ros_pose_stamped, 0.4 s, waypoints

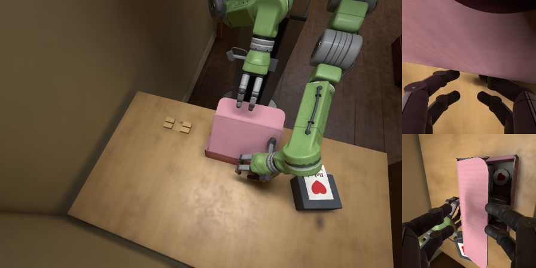R 447 -14 1047, 56 -1 -83, -83 1 -56, 46, tips 18 -31 147, 18 31 147, -18 31 146, -18 -31 147. L 605 47 866, -1 -41 -91, 1 91 -41, 26, tips 19 21 147, 18 -21 147, -18 -21 147, -18 21 146. Base. Camera 821 -8 1561, -39 -19 -90, -31 95 -6
right_pose: {position: {x: 0.4471, y: -0.0140, z: 1.0466}, orientation: {x: -0.671, y: 0.682, z: -0.208, w: 0.205}}
right_gripper: {position: 0.0462}
right_thumb: {thumb_x: 0.0184, thumb_y: -0.0312, thumb_z: 0.1468}
right_index: {index_x: 0.0184, index_y: 0.0310, index_z: 0.1468}
right_middle: {middle_x: -0.0184, middle_y: 0.0315, middle_z: 0.1463}
right_ring: {ring_x: -0.0184, ring_y: -0.0314, ring_z: 0.1468}
left_pose: {position: {x: 0.6051, y: 0.0466, z: 0.8658}, orientation: {x: -0.005, y: -0.978, z: 0.208, w: 0.002}}
left_gripper: {position: 0.0262}
left_thumb: {thumb_x: 0.0188, thumb_y: 0.0209, thumb_z: 0.1470}
left_index: {index_x: 0.0184, index_y: -0.0213, index_z: 0.1471}
left_middle: {middle_x: -0.0184, middle_y: -0.0209, middle_z: 0.1466}
left_ring: {ring_x: -0.0184, ring_y: 0.0210, ring_z: 0.1464}
base: {forward: 0.0000, left: 0.0000, turn_left: 0.000}

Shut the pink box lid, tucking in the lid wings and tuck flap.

right_pose: {position: {x: 0.4591, y: -0.0143, z: 1.0500}, orientation: {x: -0.674, y: 0.685, z: -0.197, w: 0.194}}
right_gripper: {position: 0.0460}
right_thumb: {thumb_x: 0.0184, thumb_y: -0.0312, thumb_z: 0.1470}
right_index: {index_x: 0.0184, index_y: 0.0316, index_z: 0.1466}
right_middle: {middle_x: -0.0184, middle_y: 0.0299, middle_z: 0.1465}
right_ring: {ring_x: -0.0184, ring_y: -0.0320, ring_z: 0.1467}
left_pose: {position: {x: 0.6053, y: 0.0465, z: 0.8658}, orientation: {x: -0.006, y: -0.978, z: 0.208, w: 0.002}}
left_gripper: {position: 0.0260}
left_thumb: {thumb_x: 0.0188, thumb_y: 0.0203, thumb_z: 0.1472}
left_index: {index_x: 0.0184, index_y: -0.0212, index_z: 0.1470}
left_middle: {middle_x: -0.0184, middle_y: -0.0211, middle_z: 0.1467}
left_ring: {ring_x: -0.0184, ring_y: 0.0210, ring_z: 0.1462}
